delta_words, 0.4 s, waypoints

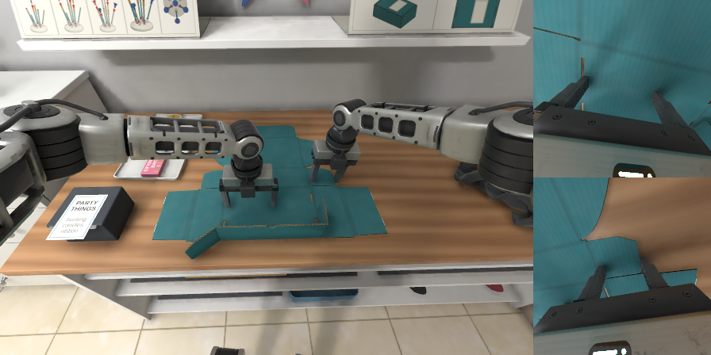R 170 482 437, -7 100 0, 100 7 3, 61. L -43 482 349, 0 100 1, 100 0 2, 110. Base. Head 4 48. Camera 497, 0 74 67, 100 0 0

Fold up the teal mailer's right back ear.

R left 9 up 10 tipnear 1 tipleft 6 close 1 L left 1 down 12 near 2 cw 1 open 1 B500500500
